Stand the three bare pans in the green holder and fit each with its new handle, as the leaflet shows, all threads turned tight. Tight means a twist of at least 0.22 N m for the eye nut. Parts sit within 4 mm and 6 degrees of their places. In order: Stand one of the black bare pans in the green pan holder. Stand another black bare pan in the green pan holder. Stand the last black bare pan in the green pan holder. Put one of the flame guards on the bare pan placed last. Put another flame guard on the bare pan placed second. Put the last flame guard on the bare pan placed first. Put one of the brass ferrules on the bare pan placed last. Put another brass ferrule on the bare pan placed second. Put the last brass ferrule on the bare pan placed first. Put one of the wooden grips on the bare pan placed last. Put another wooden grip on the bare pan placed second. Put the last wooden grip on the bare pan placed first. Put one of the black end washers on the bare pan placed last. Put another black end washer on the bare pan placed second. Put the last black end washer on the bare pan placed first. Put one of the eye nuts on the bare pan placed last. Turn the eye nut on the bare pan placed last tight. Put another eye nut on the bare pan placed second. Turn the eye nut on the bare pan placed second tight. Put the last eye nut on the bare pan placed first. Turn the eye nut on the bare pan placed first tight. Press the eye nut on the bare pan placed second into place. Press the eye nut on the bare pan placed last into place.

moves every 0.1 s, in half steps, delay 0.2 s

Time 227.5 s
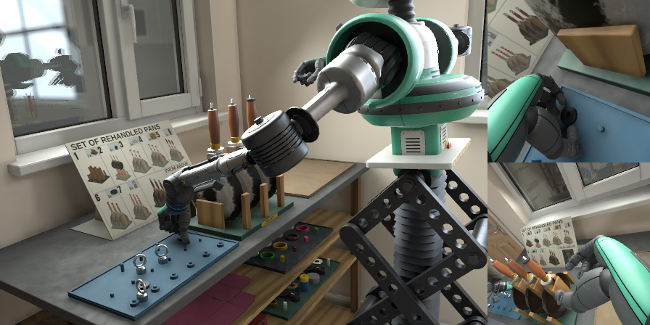C514 R547526619450548427417499556021t514522625i515572626m506543574r490540566l478539559e675504632 L452621527499600500538501407022t517479607i517428607m506457574r490460566l478461559e512542446

Lt500499500i500501500
Lt500502498i501502498m500500499r500500499
Lt500499497i501505497m500500497r500500497l501500497
hold
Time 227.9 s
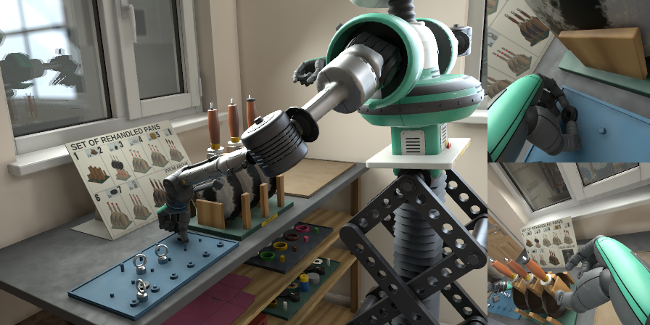C514 R547526619450547427417499556021t514522625i515572626m506543574r490540566l478539559e675504632 L452621527498600501538501407012t517472608i517434609m506457574r490460566l478461559e512542446

Lt500495499i500506499m500500497r500500497
Lm500500497r500500497l501499498
Lm500500497l501499498
Li501506498m500500497r500500497l500500498
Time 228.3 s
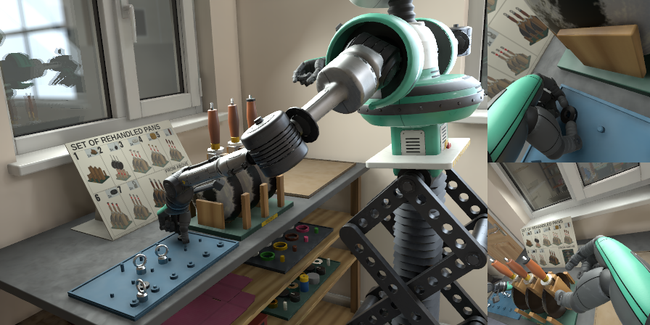C514 R547526619450548427417499556021t514522625i515572626m506543574r490540566l478539559e675504632 L452622527499600500538501407013t517473606i518434607m506457571r490460563l479461556e512542446

Lm500500497l500500498
L501502497m500500497r500499497l500500498
L502488499
L503468501499498498500m500499498l500499498
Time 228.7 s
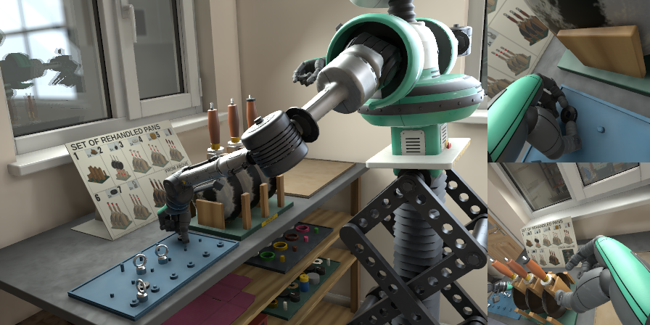C514 R547526619450548427417499556021t514522625i515572626m506543574r490540566l478539559e675504632 L452621527499600500538501407012t517473606i517435607m506456567r490460559l479460554e512542446

L504434507500494500500m500499498r499499498
L509408511500490500500
L514394515500488500500
L518390520500488500500r500498499l500499500
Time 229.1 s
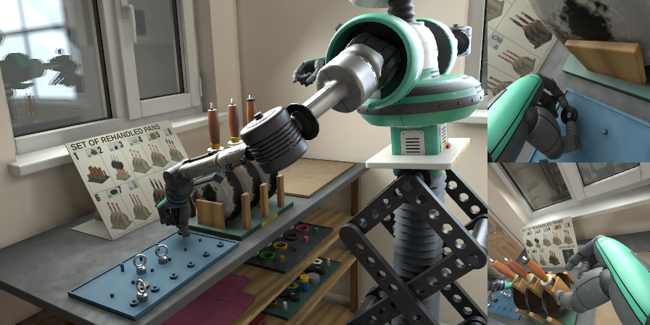C514 R547526619450548427417500556021t514522625i515572626m506543574r490540566l478539559e675504632 L452615527499600500540500408013t517473607i517435608m506456564r490459557l478459551e512539444

L517390522499488498500
L517390522499486498500
L517392522502486499500
L518390520502486499500
